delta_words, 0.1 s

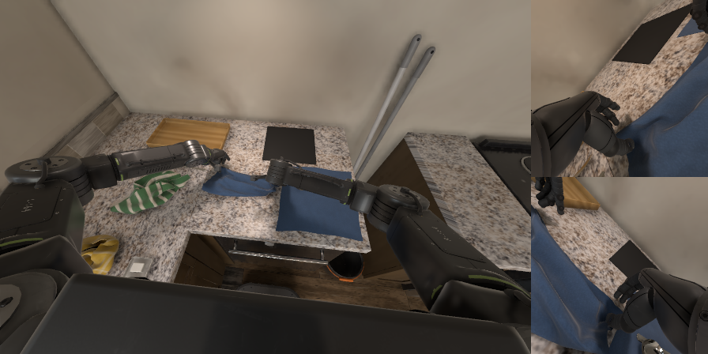R 34 587 412, 0 100 2, 7 -2 100, 26, tips 13 20 104, 18 59 105, 4 59 105, -10 60 102, -24 61 92. L -183 588 473, 0 100 2, -37 2 -93, 44, tips 13 -17 104, 18 -87 105, 4 -61 105, -10 -62 103, -23 -64 92. Base. Head 6 54. Camera 1540, 0 81 58, 100 0 0

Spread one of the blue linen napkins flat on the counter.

R down 1t500500500i500500500m500500500r500500500l500500500 L right 0 tipaway 0 close 9t500499500i500504500m499500500r500501500l500502500 B500500500
